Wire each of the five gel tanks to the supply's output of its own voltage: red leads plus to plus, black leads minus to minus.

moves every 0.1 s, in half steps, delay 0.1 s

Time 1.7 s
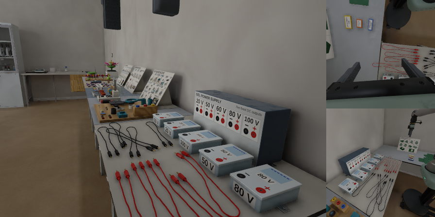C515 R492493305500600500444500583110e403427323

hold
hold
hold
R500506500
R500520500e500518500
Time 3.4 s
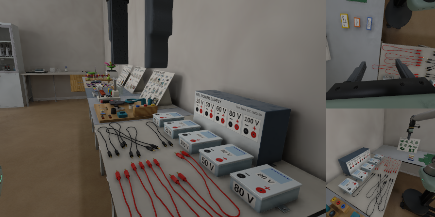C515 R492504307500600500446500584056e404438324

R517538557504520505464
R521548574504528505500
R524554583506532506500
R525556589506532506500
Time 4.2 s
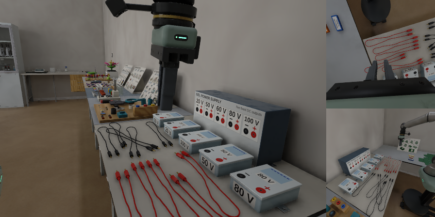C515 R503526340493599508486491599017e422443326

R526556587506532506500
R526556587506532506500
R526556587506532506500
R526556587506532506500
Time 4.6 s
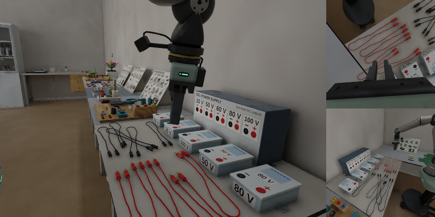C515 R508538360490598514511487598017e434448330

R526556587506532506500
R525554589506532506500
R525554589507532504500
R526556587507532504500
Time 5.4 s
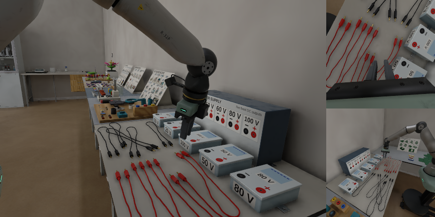C515 R520563399490596527559484579017e456467348

R527556585507532504500
R525550579505530503500
R520540564504524505500
R516528544503518502500
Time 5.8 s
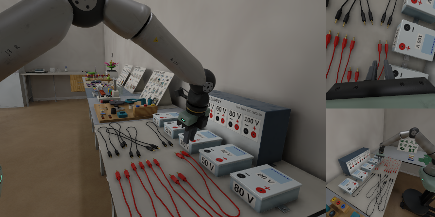C515 R526575417493594532576485563017e462479358

R510518525503510499500
R503506514501504498500
R502500504500502500500
hold
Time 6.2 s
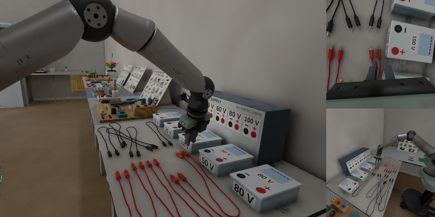C515 R527578422494594534580484557017e463481360

R501500498
R499502502
R498506503
R497514505
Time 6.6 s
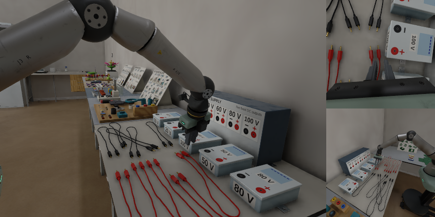C515 R527579422494594534581485557017e463482360

R492526512500498500500
R487536516
R486542517501498498500
R489542517
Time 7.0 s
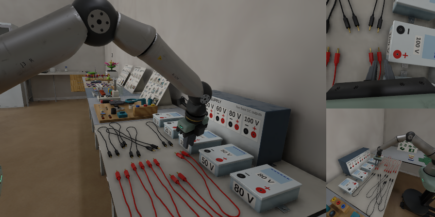C515 R525585425494594534580484558017e464485362

R492536512
R497528505
R498518499
R498512499
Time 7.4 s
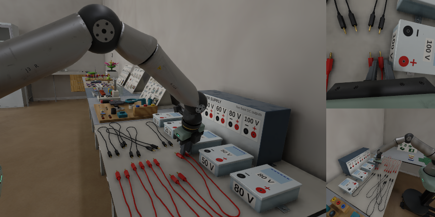C515 R524592427494594534580484558017e465488364

hold
R500502500
R502500501500498500483
hold
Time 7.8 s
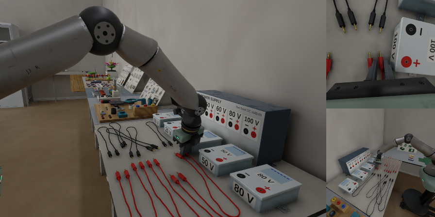C515 R524593427494594534580484558017e465488364

hold
hold
hold
hold
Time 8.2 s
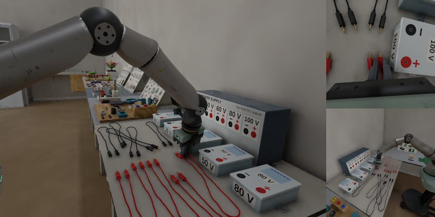C515 R524593427494594534579484559011e465488364

R499496502
R494490506
R485486519
R474486536
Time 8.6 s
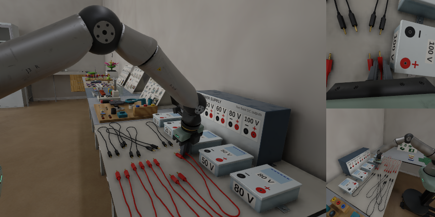C515 R522591429494594534579484559011e464487365

R459490554
R449492570
R443496580
R440500583
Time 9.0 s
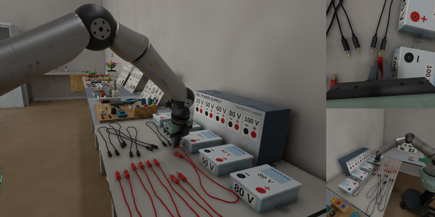C515 R512590444494594534579484559011e458485373

R439500582499502502500
R440500580
R446504575
R453508565
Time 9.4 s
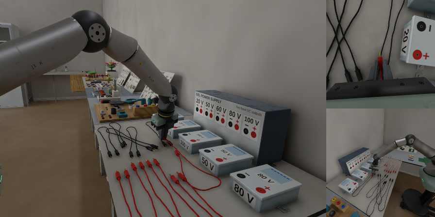C515 R499590461494594533580485558011e451487384

R466510547
R478512529
R491512513
R497508505500500500510e507506497
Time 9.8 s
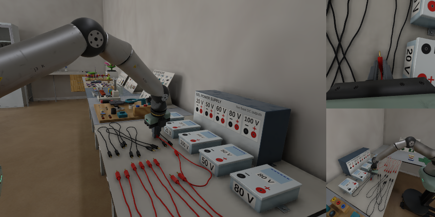C515 R494592469494594533580485558011e449490389

R499504502500500500505e506502494
R501502498502500501500e505502496
R498502499503498507500
R500500500504498512500
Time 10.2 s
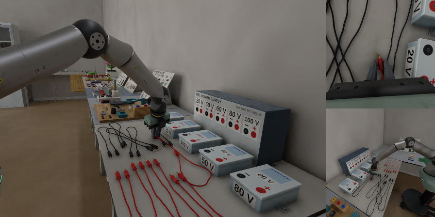C515 R493593469492594534580486559016e450491388

R500500500509498518500
R500500500514498526500
R500498500516498530500
R499498502517498528500
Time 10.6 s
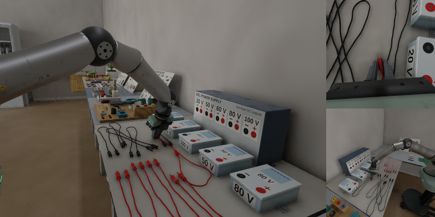C515 R493593469475587542581495559016e458497382

R499498502519498525500
R499500502521498523500
R499500502518500519500
R499500502514500512500
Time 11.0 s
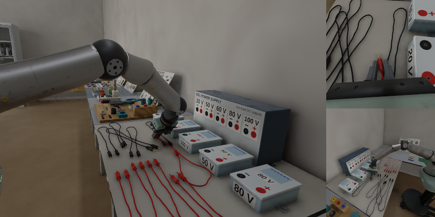C515 R493592469461575554581500559016e466505376

hold
hold
hold
hold
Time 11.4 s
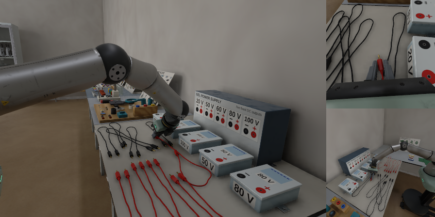C515 R493592469459572556581499559016e467506375

R498502499501500503500
R499504497501500503484
hold
R501504498
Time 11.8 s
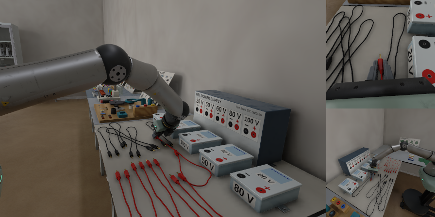C515 R493592469459571556581500559012e467506375

hold
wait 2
R501496498
R501486496499502502500
R504470491500508500500
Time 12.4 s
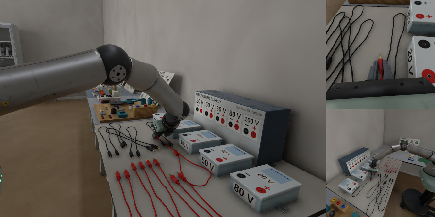C515 R493592469458572556581500559012e467505374

R510456485500514500500
R515448474499524502500
R520446466501530503500
R525444459502534501500
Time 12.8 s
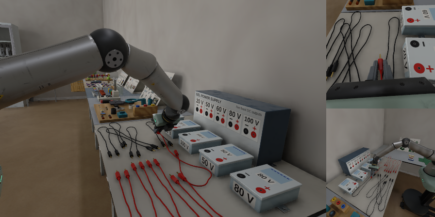C515 R496582464466571562588501547012e466492366

R526446457499538502500
R523446458499538502500
R526446457501538503500
R528448458501538503500
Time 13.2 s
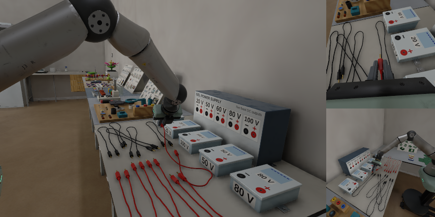C515 R501570455485571569598502520012e460476356

R533454462501538503500
R540464472499538502500
R552474479500538500500
R563486491502538501500
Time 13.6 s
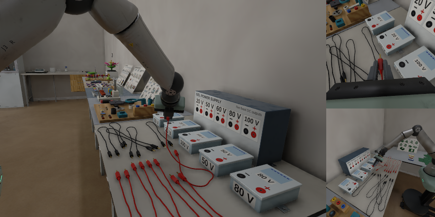C515 R509560447504570571599504490012e455468352

R572494497501538503500
R572498500499538502500
R572496500500538500500
R573498495500540500500
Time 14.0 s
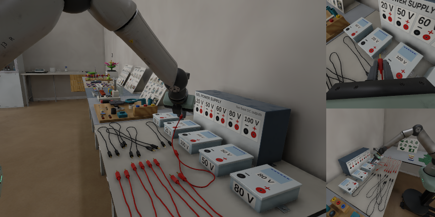C515 R525559446523570567592506462012e454469357

R570500491501540503500
R567502482502538501500
R566504472500538500500
R562506464499540502500
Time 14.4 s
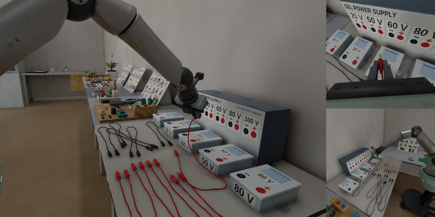C515 R541559443541570558577507437012e452472366

R559508462499540502500
R559508458500538500500
R558508459500536500500
R554512466499532502500
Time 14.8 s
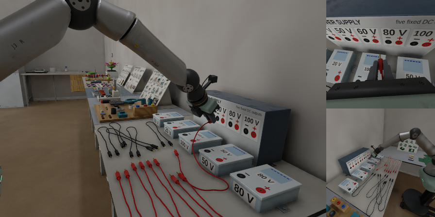C515 R554560434555571544555508417012e450476375

R549514480499526502500
R542516492500516500500
R532518499500508500500
R522514503
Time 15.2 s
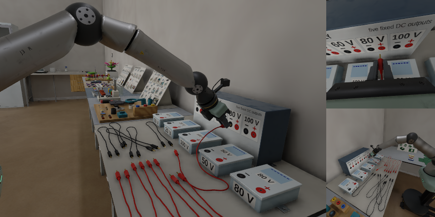C515 R564563430561572534540509409012e451485383

R513510506
hold
hold
hold
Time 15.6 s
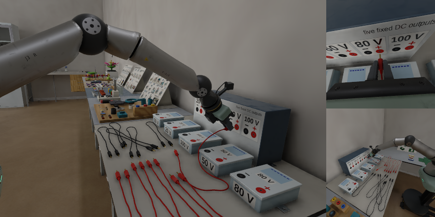C515 R567565431561572533540509409012e452488384

hold
R504498501501502498500
R508496503
R509498504
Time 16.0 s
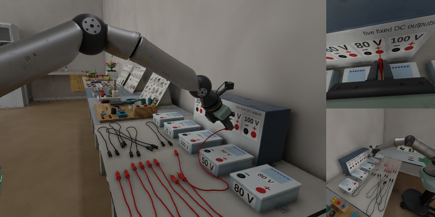C515 R567565431562571533539509408012e452488384

R509500504
R509502504
R509500504
hold
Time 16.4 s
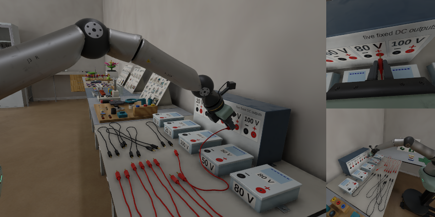C515 R569565432562571533539509408012e453491385

hold
hold
R508500503
R514500504
R516498505
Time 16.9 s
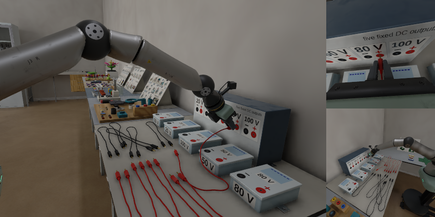C515 R570565432561572533539509408012e454493385

R516498505
R520496506
R522496507501502496500
R517496507502502494500
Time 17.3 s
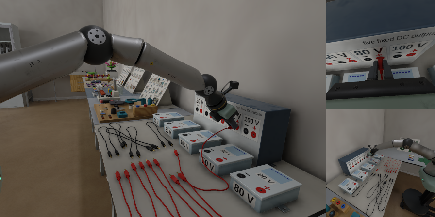C515 R572565433561572533539509408012e455496386

R512496503
R506496502
R499498497502500497500
R497500498
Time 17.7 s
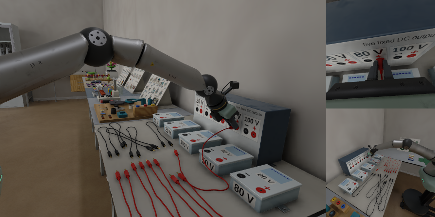C515 R572565433562572533539508408012e455495385

hold
hold
R498498496500500500510
R498498496500500500506
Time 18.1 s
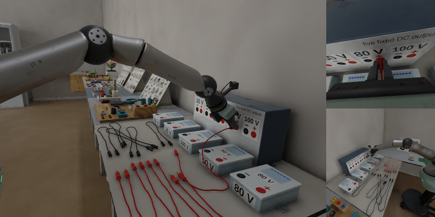C515 R572565433562571533539509408012e455494385

hold
hold
hold
R496496499
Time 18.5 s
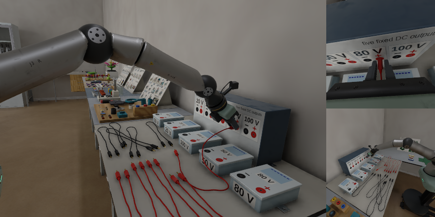C515 R572565433562571533539509408018e455494385

R491490496
R479484491500496500500
R473482487500492500503
R465482484498484499500
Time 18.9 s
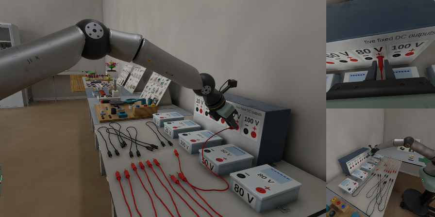C515 R569562432562571535541509409018e452487382

R458488487497476501500
R456494487497470501500
R454500489498466499500
R453502491498464499500
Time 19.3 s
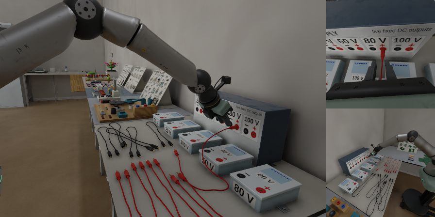C515 R559560429555571544558507419021e454476369

R453502491498464499500e520476427
R452502490498462499500
R454500486498462499500
R454504486497464501500
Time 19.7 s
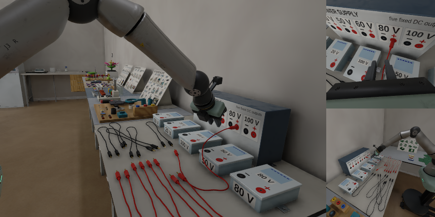C515 R549560426542571557578504438021e457471354

R455504485497464501500
R456502483498462499500
R457504481498464499500
R457504481497464501500
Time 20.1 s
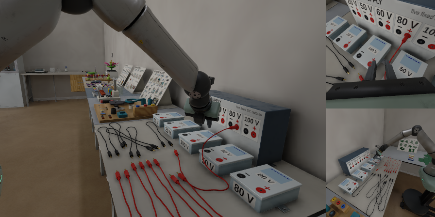C515 R539561423525572565592502462021e458470346

R456504483497464501500
R457504481497464501500
R458506484498462499500
R466512487498464499500
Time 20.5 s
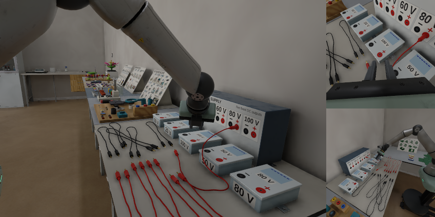C515 R529562419507573568599501488021e459469341

R473522490497464501500
R483532496497464501500
R490540501498464499500
R492546504498464499500
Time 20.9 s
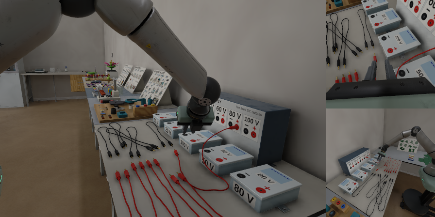C515 R524567417489574566599501516021e465476342

R494546506498464499500
R497546505498464499500
R495546504497464498500
R496542502497468498500
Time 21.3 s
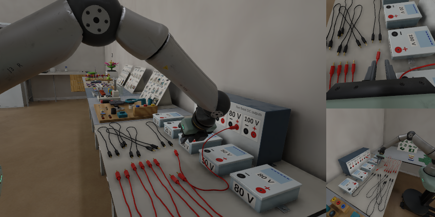C515 R523578418472575559590500543021e471489347

R496536502498474499500
R499526502500482500500
R500514500500490500500
R500506500
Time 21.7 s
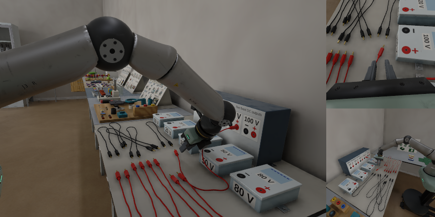C515 R522584419462576552581500558021e474497350

hold
hold
hold
R497500505500504500500
R493502510500512500500
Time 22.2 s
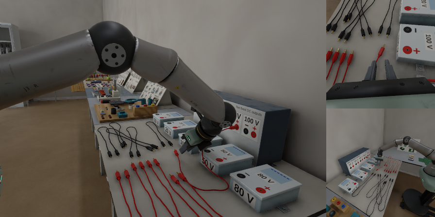C515 R522585419462576552581500559021e474497350

R491506518500522500500
R487508523498530499500
R482510527498534499500
R482508527500538500500
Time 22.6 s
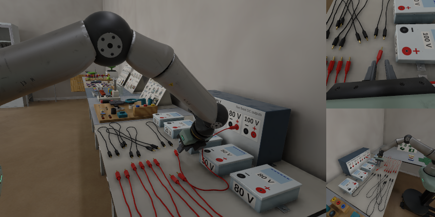C515 R519586423472577558590500543021e471490350

R485510526500536500500
R486512524500532500500
R489518517500524500500
R493520507500514500500
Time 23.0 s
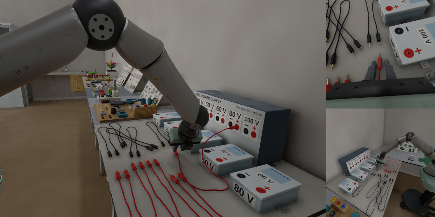C515 R516589429488577563598500518021e469485350

R498516503e506508494
R502510501
R502506501
R499502502
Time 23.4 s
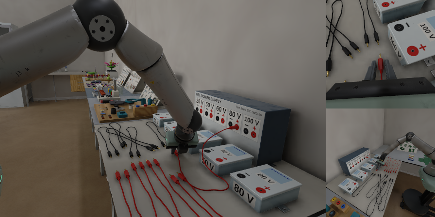C515 R516592429491577563599500514021e470487349

hold
R498500499500500500478
hold
R500500500
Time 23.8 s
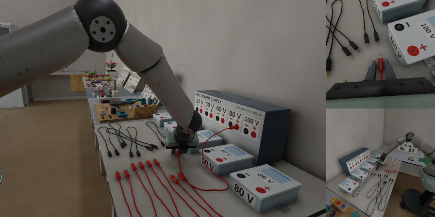C515 R515592429491577563599500514012e470487349

hold
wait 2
R500494500
R501484498498500499500
R504474491495498497500
